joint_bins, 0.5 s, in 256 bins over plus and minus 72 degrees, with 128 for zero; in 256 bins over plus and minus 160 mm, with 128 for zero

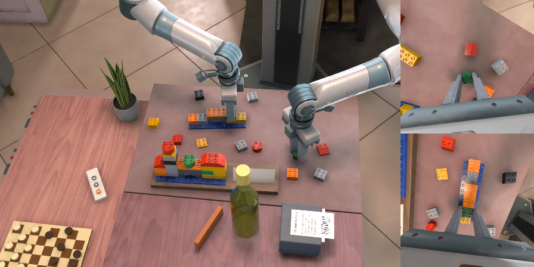R joints 90 21 -104 101 87 -76 -27, 571 -35 42, 0 0 -100, -95 -30 0, 31. L joints 84 35 -98 91 84 -79 13, 649 208 16, 0 0 -100, 69 73 0, 31. Torso joints 636. Base. Camera 1542 347 1323, -54 -28 -80, -35 93 -10

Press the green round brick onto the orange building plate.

128 128 128 128 128 128 128 91 128 128 128 128 128 128 128 41 128 128 128 128
